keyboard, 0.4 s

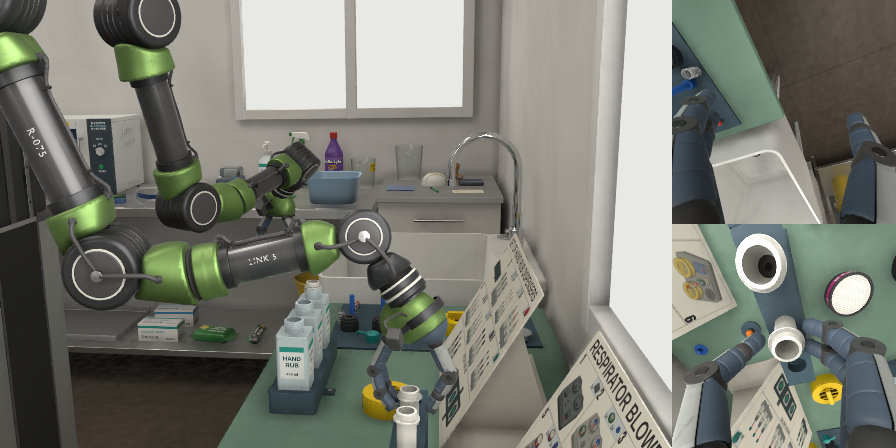R 95 442 927, -2 100 1, -94 -2 33, 38, tips 0 -28 146, 12 27 147, -12 27 147. L -147 427 1746, 0 100 0, -82 0 57, 126, tips 0 75 145, 12 -74 147, -12 -74 147. Base. Camera 592, 0 20 98, 100 2 0

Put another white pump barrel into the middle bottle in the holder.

R> x17 thumb 0 7 0 index 0 -7 0 middle 0 -6 0
